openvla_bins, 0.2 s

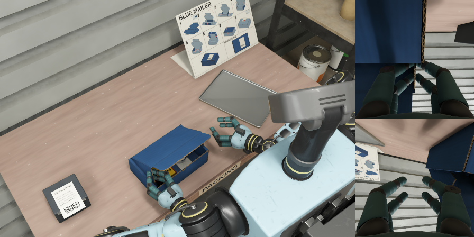R 150 35 1340, -75 -33 57, -59 73 -35, 30, tips 19 -23 131, 19 23 131, -19 23 131, -19 -23 131. L -88 198 1231, -63 -58 51, -77 48 -41, 0, tips 19 7 130, 19 -6 130, -19 -6 131, -19 6 131. Base. Camera 1193, 0 -63 -78

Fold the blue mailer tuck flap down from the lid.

125 117 129 126 136 100 68 128 128 128 128 128 128 128 128 128 128 128 128 128 128 128 128 128 128 0 128 128 128 128 128 128 128 128 128 128 128 128 128 128 128
